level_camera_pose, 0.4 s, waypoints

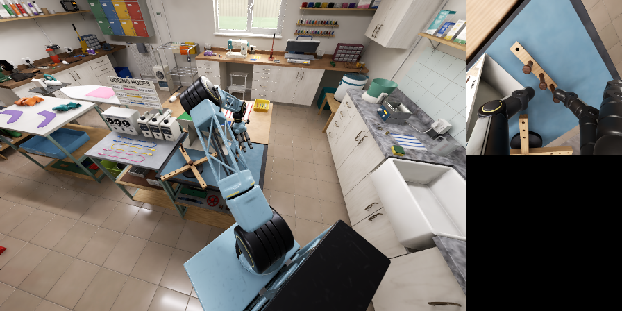R 39 786 879, 3 100 -7, 54 -7 -84, 36, tips 0 -31 176, 30 119 162, 0 28 178, -30 125 157. Base. Camera 947, 0 73 68, 100 0 0
R510697470503600493554493416036t500500500i500500500m500500500r500500500 B500500500

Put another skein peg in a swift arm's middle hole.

R509720470503600494554493416036i500506494r500499501
